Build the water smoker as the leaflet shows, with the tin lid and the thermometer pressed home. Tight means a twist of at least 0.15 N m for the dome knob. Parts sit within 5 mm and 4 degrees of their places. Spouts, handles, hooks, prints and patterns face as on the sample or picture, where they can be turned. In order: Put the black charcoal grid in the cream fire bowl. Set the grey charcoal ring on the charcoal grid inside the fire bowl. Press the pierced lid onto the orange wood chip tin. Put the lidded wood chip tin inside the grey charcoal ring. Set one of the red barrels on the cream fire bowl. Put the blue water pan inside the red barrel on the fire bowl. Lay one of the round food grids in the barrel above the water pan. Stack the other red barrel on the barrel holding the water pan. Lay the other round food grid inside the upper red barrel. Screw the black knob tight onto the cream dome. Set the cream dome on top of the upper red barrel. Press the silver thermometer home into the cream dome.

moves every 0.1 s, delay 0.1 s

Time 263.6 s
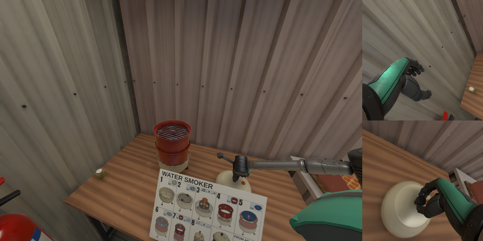C528 R581648362500600499571501570023t514528624i524566625m506566625r490540564l479539558e610548291 L376518322478592532549538422058t515490624i521417625m504417626r487416622l473414609e381544231 E477526

R500499500499548500500r500500497
R500499500499548499500t504525491m500487495l500500498
R499499500499547499500t504523492i499488496m500489495r500500497l500500498
R499499500499547500500t503520494i499490497m500491496l500500498
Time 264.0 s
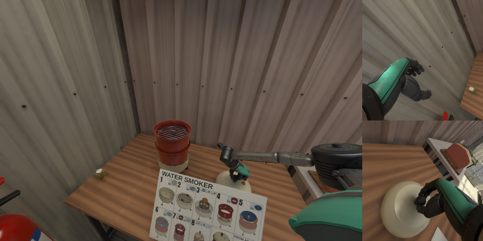C528 R581648362500600500600500507022t514528624i523565625m506565625r490540561l479540555e600554301 L376518322478592531549538422058t515490624i521417625m504417626r487416622l473414609e381544231 E477526

R499499500499547500500t503517495i499491498m500492497r500500497l500501498
R499499500499547500500t503515496i499492498l500501498
R500499500499546500500t503514496i499493498m500493497r499501498l500501498
R500499500499545500500t502510497i499494498m500495498
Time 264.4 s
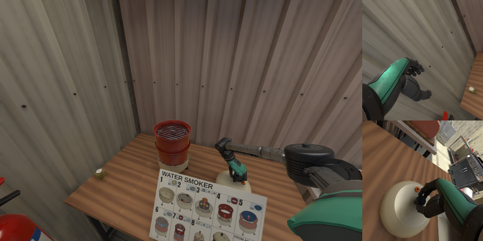C528 R582648362500600499580499440023t515528624i524566625m506565625r491540558l479541552e588560308 L376518322478592531549538421058t515490624i521417625m504417626r487416622l473414609e381544231 E477526

R500499500499537500500t500504499i499498499m500498499r500500501l500500501
R500499500500525500500t499500500i500501500m500501500
R500499500500506500500t500499500i500501500m500501500
R500499500500488500500t500498500i500502500m500502500
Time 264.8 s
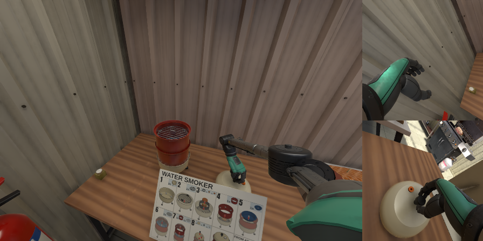C528 R582648362500600499544499410026t514526624i524567625m506567625r490540558l478541553e579564311 L376518322478592531549538421058t515490624i521417625m504417626r487416622l473414609e381544231 E477526

R501499500501470500500t500498500i500502500m500502500
R501500499501458500500t500495500i500505500m500506500r500500501l500499501
R501500499501454500500t500494500i500506500m500506500r500500503l501498503
R501500500501453500500r500500504
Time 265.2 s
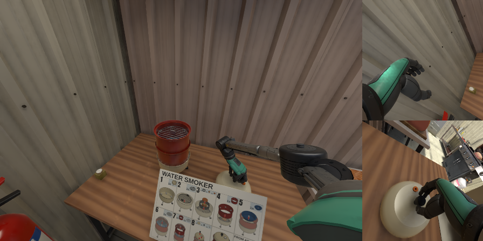C528 R582648362500600499581499441033t514523624i524571625m506571625r490540559l478540553e585561309 L376518322479592531549538421058t515490624i521417625m504417626r487416622l473414609e381544231 E477526

R500500500501453500500r500500504l501499503
R500499499501453500500r500500504l500500502e526484486
R500499499500453500500r500500502l500500502
R500500499500454500500r500500502l500500502
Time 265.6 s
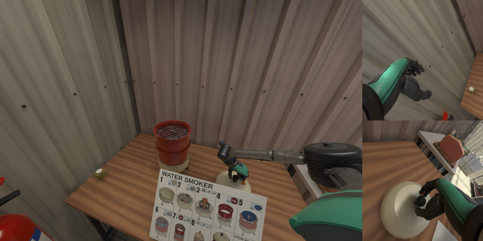C528 R581648362501600499600499508040t514519624i524575625m506574625r491540564l479539557e597555303 L376518322479592531549538421058t515490624i521417625m504417626r487416622l473414609e381544231 E477526

R500500500501454501500
R500500500501453501500l500500502
R501500499500453500500
R501500500501454500500t501502500i499497500m500498500
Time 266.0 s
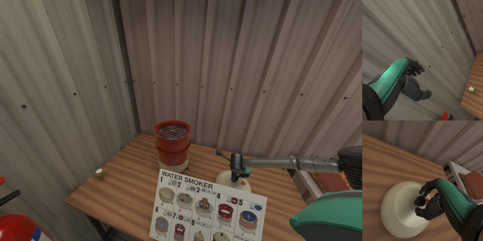C528 R581648362501600499570500571040t514519624i524575625m506574625r491540565l479539559e608550294 L376518322479592532549538421058t515490624i521417625m504417626r487416622l473414609e381544231 E477526

R501500500501454501500t501506499m500497499l500500499
R500499500500455501500t500502500m500498500l501500500
R501499501500463501500t500507499i500497499m500496499l500500499
R502499502501474501500t500499501i501500500m500500501l500500501
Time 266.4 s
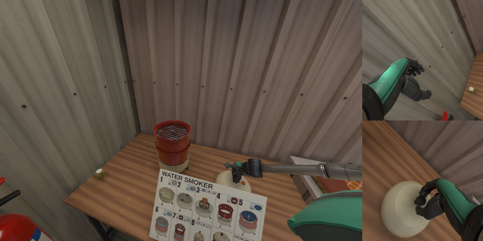C528 R581648361501600499510501599034t515523624i523572625m506572625r491540565l479539559e615545285 L376518322479592532549538421058t515490624i521417625m504417626r487416622l473414609e381544231 E477526

R502499502501486501500m500501500
Ri500501501
hold
R500500500t500499500
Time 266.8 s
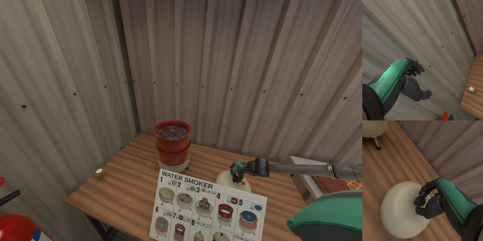C528 R581648361500600499492501600035t515522625i524572626m506572625r491540565l479539560e616544283 L376518322479592531549538421058t515490624i521417625m504417626r487416622l473414609e381544231 E477526

Rl500500499
R500500500500502500500t500504500i500496500m500498500
R500500499500508500500t500506500i500493500m500495500
R499500499500516500500
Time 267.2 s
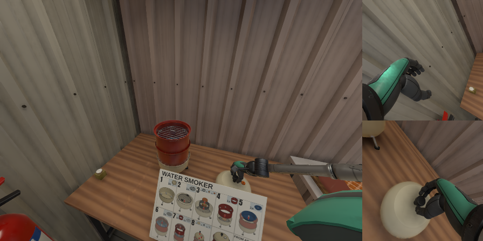C528 R581648361500600499495501600032t515524625i524570626m506571625r491540565l478539559e616544283 L376518322479592532549538422058t515490624i521417625m504417626r487416622l473414609e381544231 E477526

R499500499499529500500t500504499m500495500
R499500500499541500500t501505499i499495499m500499500
R499500500500547499500t502515496i499491497m500495498r499500498l501501498
R500500500500548499500t503524493i498486496m499490496r500500497e481511525
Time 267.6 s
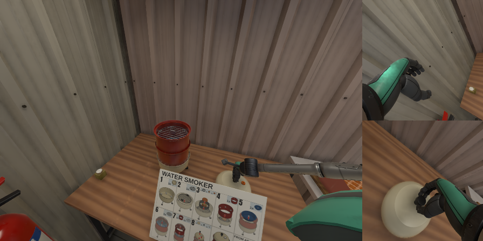C528 R581648361500600499542501591025t514527624i524566626m506567625r491540565l478539559e614546286 L376518322478592532549538422058t515490624i521417625m504417626r487416622l473414609e381544231 E477526

R500500500499547499500t504524492l501501497
R500500500499547499500i498486496r500500497
R500500499499547500500t504521493i498487496m500492497r500500497l500500498
R500500499499548500500t504518495i498488497m500493498l500500498
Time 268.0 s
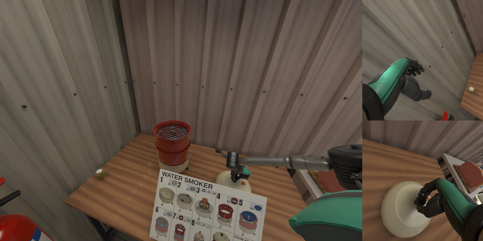C528 R581648362500600500591500542022t514529624i525566626m505566625r490540562l479540556e605551297 L376518322479592531549538421058t515490624i521417625m504417626r487416622l473414609e381545231 E477526

R500500500499548500500t504516496i498489497m500494498r500500497l500500498
R499499500499547500500t504514496i498490497m500495498l500501498
R499500500498546500500t503512497i498491498m500496499r500501497l500501498
R499500500498546500500t503510498i498492498m500497499l500501498
